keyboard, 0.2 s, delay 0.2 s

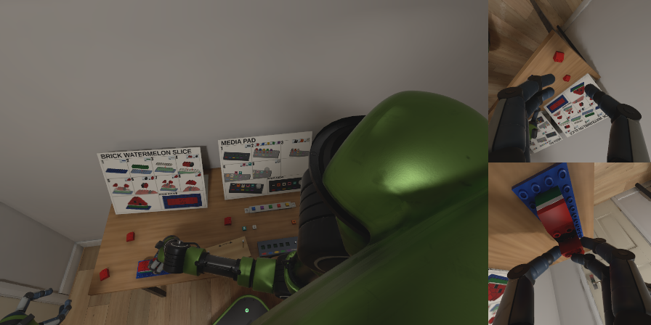R -334 885 215, -62 77 -15, -6 -24 -97, 18, tips 0 -19 145, 12 23 147, -12 8 143. L -561 770 77, -3 77 64, -73 -46 51, 45, tips 0 32 145, 12 -30 147, -12 -31 147. Base. Camera 1815, 0 79 61, 100 0 0

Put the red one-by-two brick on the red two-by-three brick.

R> a1 z11 thumb 0 -5 0 index 0 5 0 middle 0 8 1
